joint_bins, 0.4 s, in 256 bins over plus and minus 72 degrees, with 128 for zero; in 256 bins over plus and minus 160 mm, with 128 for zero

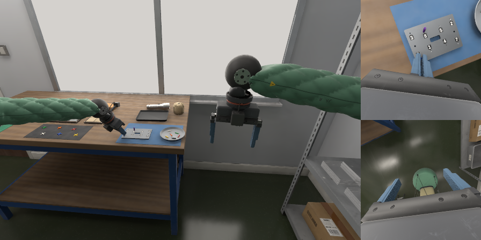R joints 96 36 -81 118 -81 99 -98, 639 -49 230, 0 0 -100, 0 -100 0, 110. L joints 104 61 -120 90 95 -42 2, 905 475 34, 45 -21 -87, -43 -90 0, 4. Torso joints 616. Camera 153 20 551, 87 17 -47, 19 -98 0

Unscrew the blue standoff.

128 128 128 128 128 128 128 255 127 125 130 135 89 113 207 0 127
